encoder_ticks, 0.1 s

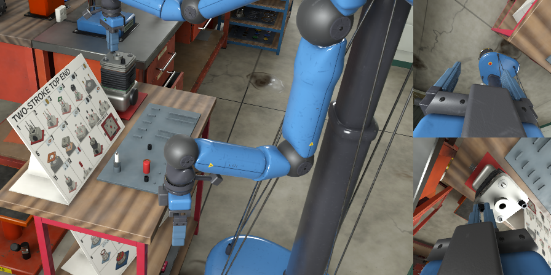R joints 21 50 48 0 -98 120, 661 -433 1019, 0 0 -100, -64 77 0, 12. L joints 26 -7 120 0 -113 -16, 348 347 940, 0 0 -100, 17 -99 0, 94. Torso joints 775. Base. Camera 309 1145 1775, -1 -81 -58, -100 -4 8
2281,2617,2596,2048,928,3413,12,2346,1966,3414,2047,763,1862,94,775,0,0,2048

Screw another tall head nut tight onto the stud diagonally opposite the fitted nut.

2281,2617,2598,2044,927,3737,0,2345,1965,3415,2047,763,1863,94,775,0,0,2048
